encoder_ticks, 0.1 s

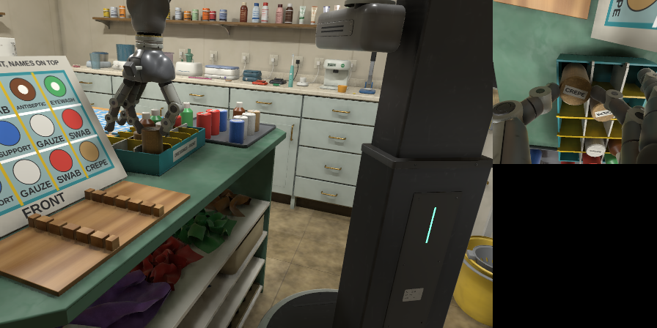R joints -65 55 23 96 -43 42 30, 135 567 914, 0 0 -100, 42 91 0, 42, tips 0 -33 176, 30 95 176, 0 32 178, -30 103 173. Torso joints 910. Base. Camera -705 506 1109, 93 -19 -33, -19 -98 5
1307,2671,2308,3141,1557,2521,2391,42,0,-33,176,30,95,176,0,32,178,-30,103,173,910,0,0,2048

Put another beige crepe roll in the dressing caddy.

1299,2695,2295,3135,1553,2493,2408,27,0,-13,170,30,96,176,0,1,167,-30,108,170,910,0,0,2048
